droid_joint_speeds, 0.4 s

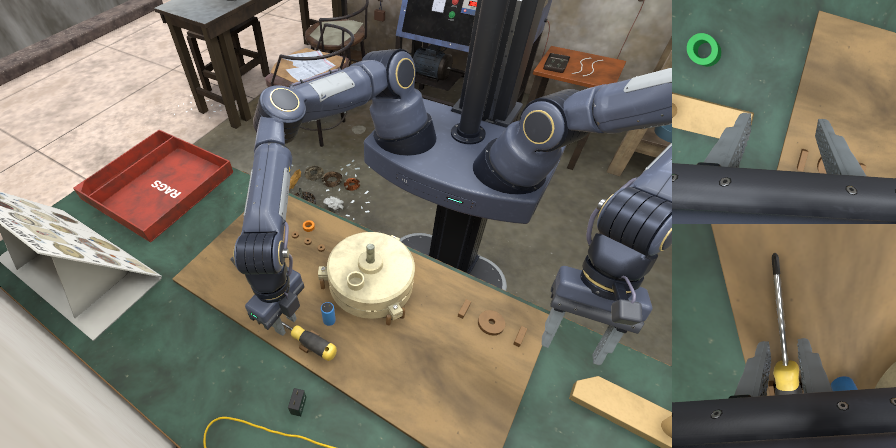R joints 7 77 45 47 117 -77 121, 652 -97 897, 1 5 -100, -100 1 0, 26. L joints 65 33 68 100 118 -59 32, 499 373 1045, 31 5 -95, 17 -99 0, 62. Torso joints 576. Base. Camera 917 270 1673, -52 -41 -75, -56 83 -7

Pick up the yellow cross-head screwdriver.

[0.00, 0.04, -0.01, -0.01, -0.01, 0.03, 0.00, 0.77, 0.00, 0.00, 0.00, 0.00, 0.00, 0.00, 0.00, 0.44, 0.000, 0.000, 0.000, 0.000]
